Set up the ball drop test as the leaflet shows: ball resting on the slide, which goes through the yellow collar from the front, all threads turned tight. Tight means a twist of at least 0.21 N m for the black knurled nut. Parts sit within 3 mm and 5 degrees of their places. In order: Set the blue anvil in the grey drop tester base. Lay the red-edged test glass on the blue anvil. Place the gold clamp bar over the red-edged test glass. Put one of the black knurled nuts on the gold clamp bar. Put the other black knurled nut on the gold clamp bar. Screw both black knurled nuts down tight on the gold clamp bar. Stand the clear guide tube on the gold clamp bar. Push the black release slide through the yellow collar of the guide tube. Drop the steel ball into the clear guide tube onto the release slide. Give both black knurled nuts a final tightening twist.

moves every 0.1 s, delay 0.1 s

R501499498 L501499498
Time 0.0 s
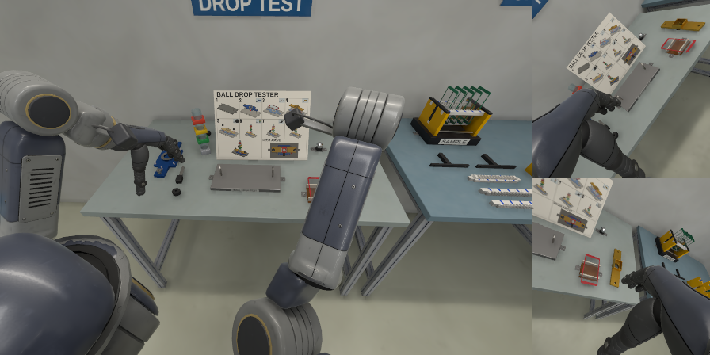C543 R539587341500600500543500590096t515488623i521606624m504606625r487607622l472604602e503589268 L441585344500600500458500409096t515512623i521394624m504394625r487393622l472396602e396596291 E525543

E490505
E465518
R500500499 L500499499 E435533
E415543
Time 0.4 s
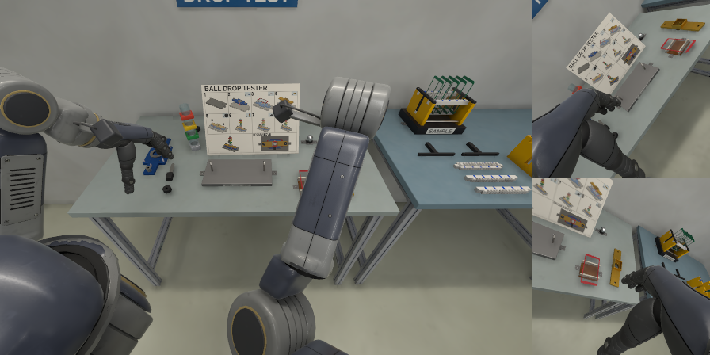C546 R530586344500600500535500594096t515488623i521606624m504606625r487607622l472604602e500588269 L433584339500600500465500406096t515512623i521394624m504394625r487393622l472396602e392595283 E520546

E415542
E438531
hold
hold
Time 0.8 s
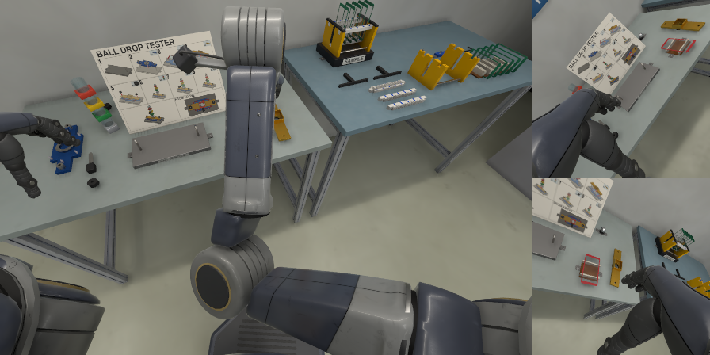C555 R492583350500600500503500600096t515488623i521606624m504606625r487607622l472604602e488585269 L401581314500600500497500400096t515512623i521394624m504394625r487393622l472396602e381592247 E502555

hold
hold
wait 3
R502498499
R504496501502501501500
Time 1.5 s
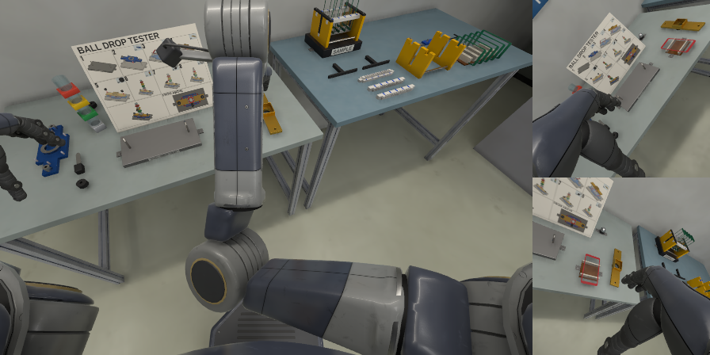C556 R488583350500600500500500600096t515488623i521606624m504606625r487607622l472604602e487585269 L399581311500600500500500400096t515512623i521394624m504394625r487393622l472396602e380592244 E500556

R507493504504502501500e504504506
R510489507505504502500e506504511
R513484510507505503500e508504514
R515480512509505503500e510505517
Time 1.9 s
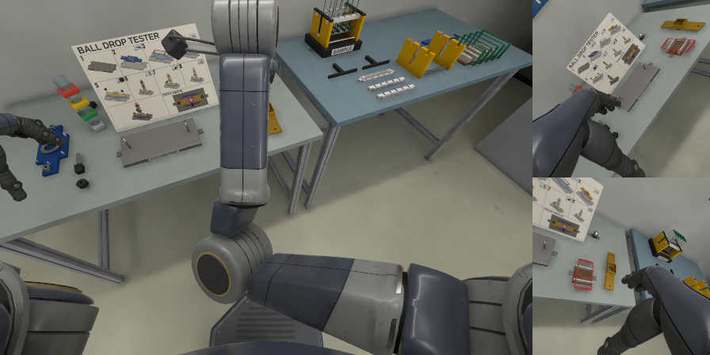C556 R491579353498600506505494600096t515488623i521606624m504606625r487607622l472604602e488586272 L399581311500600500500500400096t515512623i521394624m504394625r487393622l472396602e380592244 E500556

R517477512511506504500e513507520
R519474512512506504500e516509522
R520471512514506504500e520509524
R521469511515506504500e523510525
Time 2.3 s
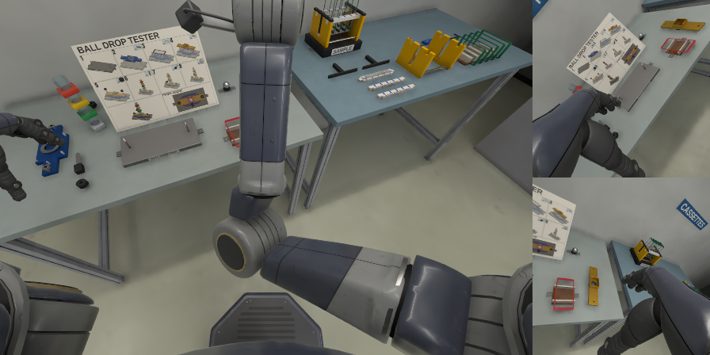C556 R498568360494597523514478596096t515488623i521606624m504606625r487607622l472604602e494589280 L399580311500600500500500400096t515512623i521394624m504394625r487393622l472396602e380591244 E500556

R520470508515505503500e526511525
R517471506516504503500e530512525
R514473503516503502500e533512524
R511477500515501501500e537512523
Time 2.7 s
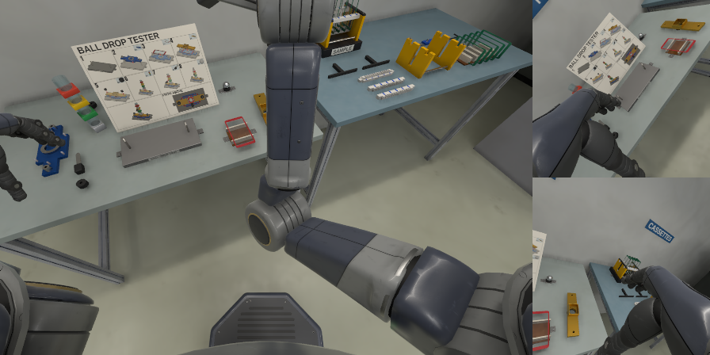C556 R506555364493588546522456587096t515488623i521606624m504606625r487607622l472604602e505593291 L399581311500600500500500400096t515512623i521394624m504394625r487393622l472396602e380592244 E500556

R508482498514499500500e541512522
R505488498512497499500e544511520
R503496498509495497500e547508518
R502505498506493495500e550506515
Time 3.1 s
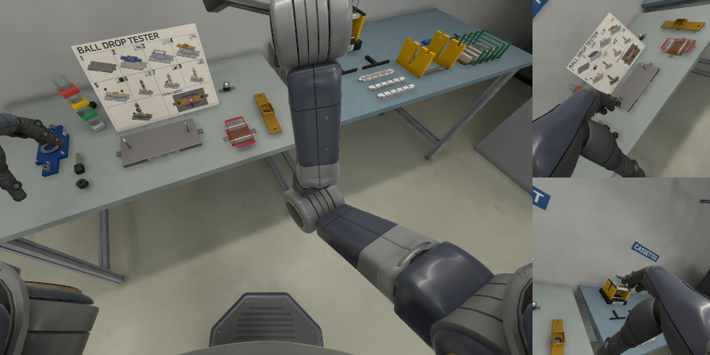C556 R508548365493578563520440577096t515488623i521606624m504606625r487607622l472604602e523598301 L399580311500600500500500400096t515512623i521394624m504394625r487393622l472396602e380592244 E500556

R502514499502492493500e550506511
R502522498499492492500e549505507
R503530496496493492500e550504503
R505537494493493493500e549504498
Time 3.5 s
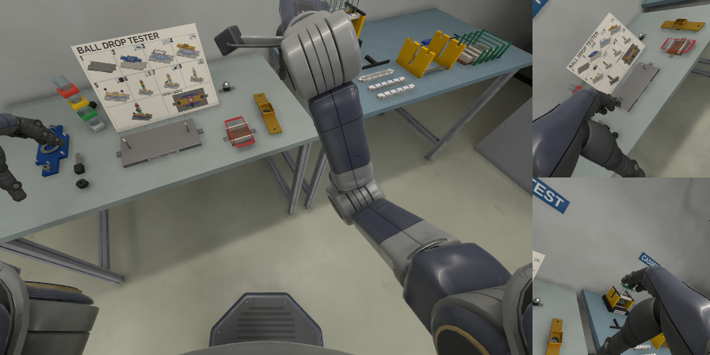C556 R509556365494577563504437577096t515488623i521606624m504606625r487607622l472604602e545601306 L399580311500600500500500400096t515512623i521394624m504394625r487393622l472396602e380592244 E500556

R507544493490493494500e547504494
R509548490488494494500e545502492
R512550487487495494500e543502489
R514551484486496495500e539503486
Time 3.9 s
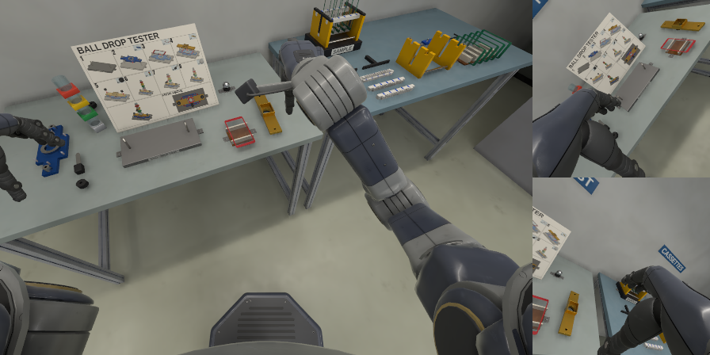C556 R512576361497586550490450586096t515488623i521606624m504606625r487607622l472604602e566603303 L398581311500600500500500400096t515512623i521394624m504394625r487393622l472396602e380592244 E500556

R514550481484496497500e535502484
R514547478484497498500e531501483
R515544476485498498500e527501483
R514541476485499498500e524501484
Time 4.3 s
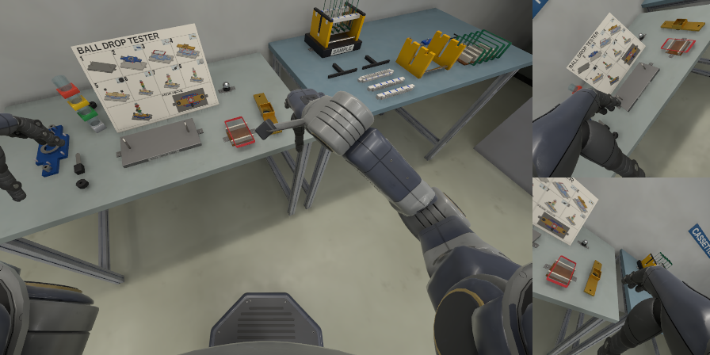C556 R518599351500596529484471594096t515488623i521606624m504606625r487607622l472604602e582604296 L398580311500600500500500400096t515512623i521394624m504394625r487393622l472396602e380592244 E500556

R513535477486500499500e520500485
R511529478487500500500e517500486
R509524480489500500500e513500489
R507519483491500500500e510501491
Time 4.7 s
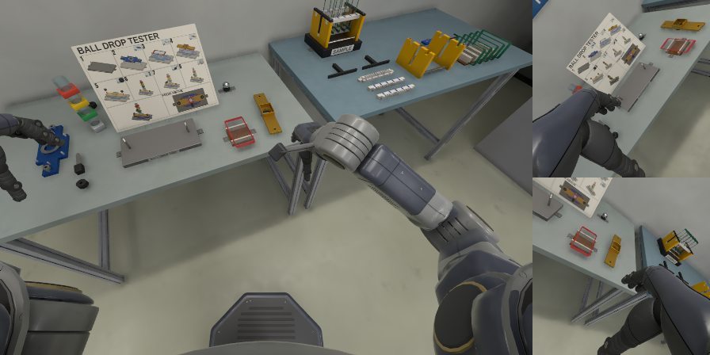C556 R523614341500600509483491598096t515488623i521606624m504606625r487607622l472604602e591605289 L398581311500600500500500400096t515512623i521394624m504394625r487393622l472396602e380592244 E500556

R506514486493500500500e508500492
R504509490496500500500e505500495
R502504495498500500500e503500498
R501501498
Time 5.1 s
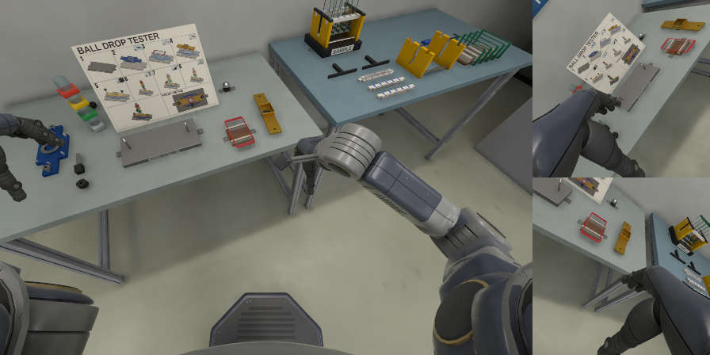C556 R525620336500600501483499599096t515488623i521606624m504606625r487607622l472604602e595605285 L398581311500600500500500400096t515512623i521394624m504394625r487393622l472396602e380592244 E500556

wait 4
R501499499
R501499498
hold
R501499499
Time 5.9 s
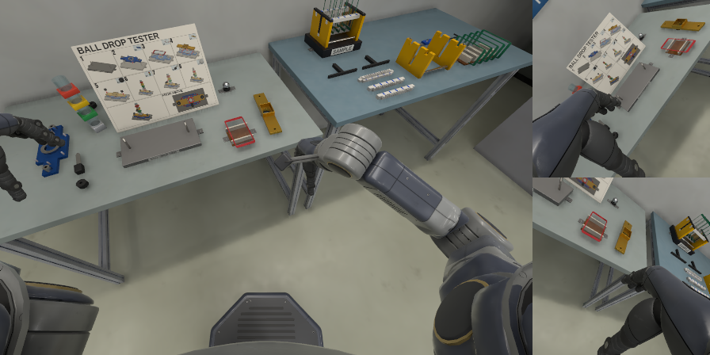C556 R525620335500600500483500599096t515488623i521606624m504606625r487607622l472604602e595605285 L398581311500600500500500400096t515512623i521394624m504394625r487393622l472396602e380592244 E500556

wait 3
L501501498
L500504497499500500500
L498507495498499499500
L497510493496498499500e501503491
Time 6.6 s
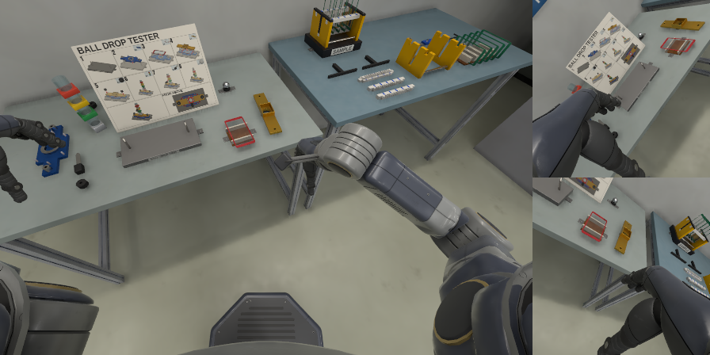C556 R525620335500600500483500599096t515488623i521606624m504606625r487607622l472604602e595605285 L398581311500600499500499400096t515512623i521394624m504394625r487393622l472396602e380592243 E500556

L496514491495498498500e502503488
L495518489495499498500e505506486
L495521487494498497500e506508484
L496523485493498497500e507508482
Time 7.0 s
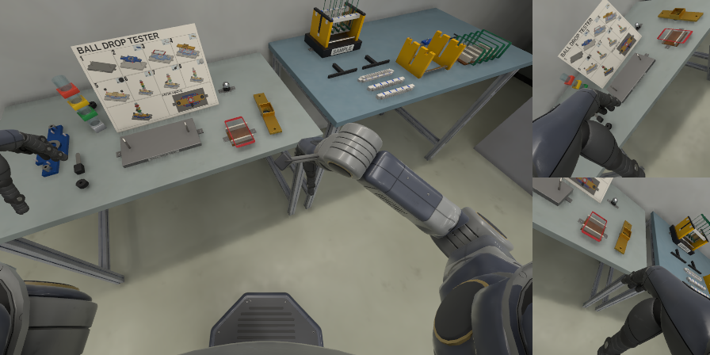C556 R525620335500600500483500599096t515488623i521606624m504606625r487607622l472604602e595605285 L396588307503600492502492400096t515512623i521394624m504394625r487393622l472396602e382594238 E500556

L497526483492498496500e509509480
L498529481492498495500e511510479
L500532479492498494500e513511477
L502533477491498493500e516512477
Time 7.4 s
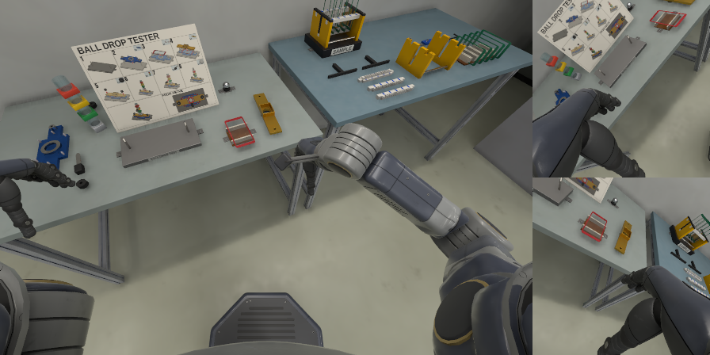C556 R525620335500600500483500599096t515488623i521606624m504606625r487607622l472604602e595605285 L395600300510598481505480402096t515512623i521394624m504394625r487393622l472396602e386599229 E500556

L505534476491498492500e518512477
L509536475492498491500e521513476
L513536474492498490500e524514476
L517535474493499489500e526513478
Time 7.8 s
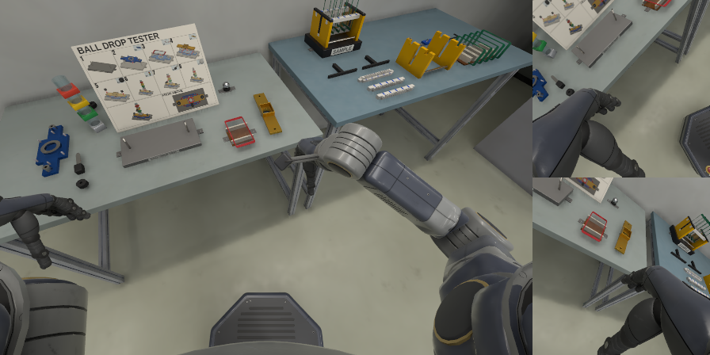C556 R525620335500600500483500599096t515488623i521606624m504606625r487607622l472604602e595605285 L397615289523592469504467406096t515512623i521394624m504394625r487393622l472396602e394604219 E500556

L522535476494500488500e529514480
L527533478495500487500e531514482
L531531481496500486500e533514485
R501500499 L534528484498501485500e535515488
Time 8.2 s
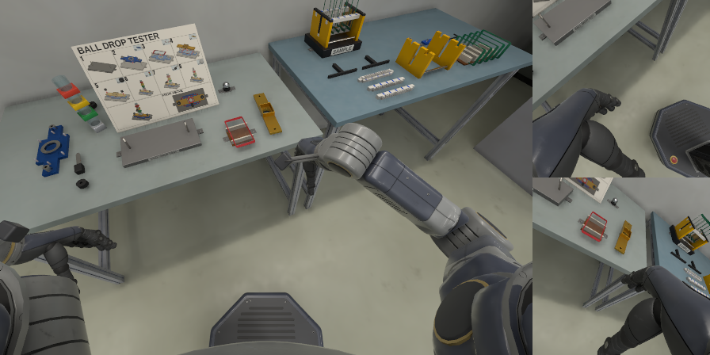C556 R525620335500600500483500599096t515488623i521606624m504606625r487607622l472604602e595605286 L407631278540583460498458409096t515512623i521394624m504394625r487393622l472396602e407611209 E500556

L538525489500501485500e536515492
L541521494502501485500e537515495
L543516500504502486500e538514500
L543512506507503486500e537514505
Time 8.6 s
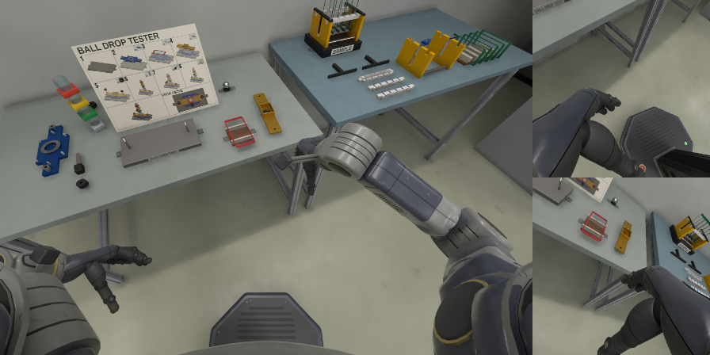C556 R525620335500600500483500599096t515488623i521606624m504606625r487607622l472604602e595605286 L424642273557571459487459410096t515512623i521394624m504394625r487393622l472396602e424617205 E500556

L542507512509503486500e536514509
L540502517510503488500e534514513
L538498522512503489500e531513517
L534494526514503490500e528512521
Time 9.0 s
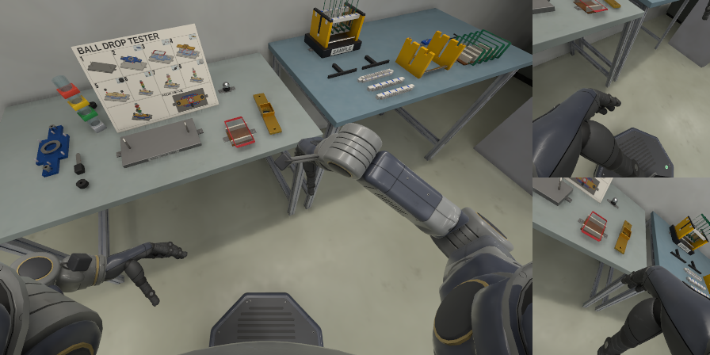C556 R525620335500600500483500599096t515488623i521606624m504606625r487607622l472604602e595605285 L443645279569563465476474407096t515512623i521394624m504394625r487393622l472396602e439624209 E500556

L529489529515503492500e525512525
L524486531516504495500e520511527
L519484533517504497500e515509529
L514481533517503498500e510508530
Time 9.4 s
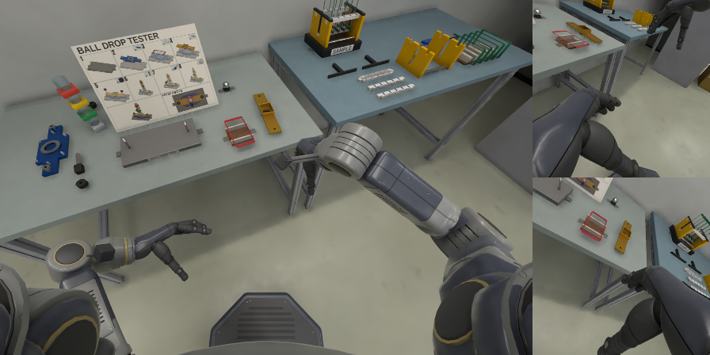C556 R525620335500600500483500599096t515488623i521606624m504606625r487607622l472604602e594605286 L457641292575561474468499405096t515512623i521394624m504394625r487393622l472396602e450629219 E500556

L508480533517503500500e505507530
L504480531517504503500e500506530
L500480529517504505500e496505529
L495481527516503507500
